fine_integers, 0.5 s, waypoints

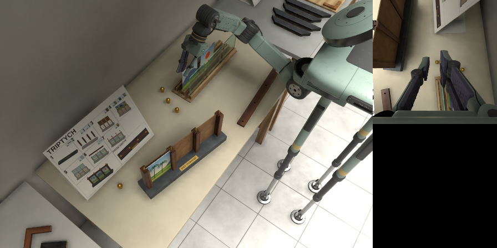R 643 352 310, 9 50 -86, 99 -11 5, 20. Base. Camera 89 1081 1360, 31 -42 -85, -80 -59 0
64293,35169,31043,-20432,-18528,-6001,2001,0,0,0

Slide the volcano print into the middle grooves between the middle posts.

71015,20618,20743,-19699,-19491,-4757,2000,-9,10,0
